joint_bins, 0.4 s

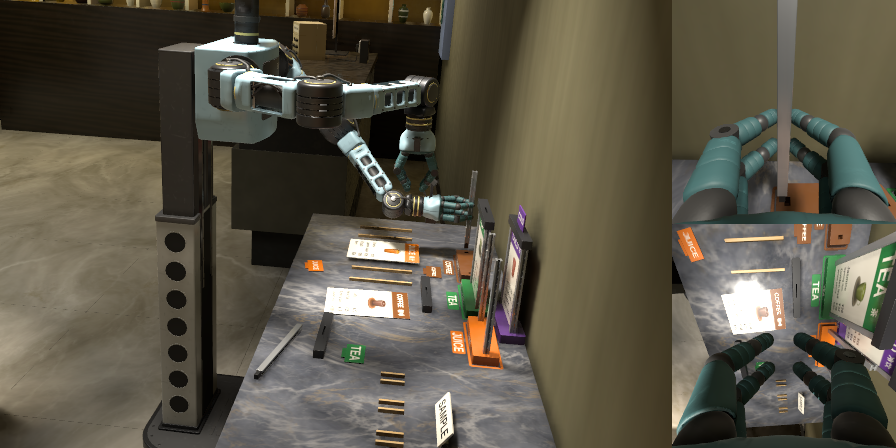R joints 91 41 -90 96 -91 89 -124, 507 -162 319, 4 0 -100, 100 -2 4, 20, tips 18 -18 131, 19 18 131, -19 18 131, -19 -18 131. L joints 45 24 -90 55 -63 -54 -130, 673 197 152, 100 2 1, 2 -100 1, 6, tips 18 11 131, 19 -11 130, -19 -11 130, -19 11 130. Torso joints 793. Base. Camera 486 -1777 782, -10 94 -34, 99 12 5

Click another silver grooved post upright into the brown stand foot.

128 128 128 128 128 128 128 45 128 128 128 128 128 128 128 128 128 128 128 128 115 162 152 209 197 119 83 0 128 128 128 128 128 128 128 128 128 128 128 128 128 128 128 128
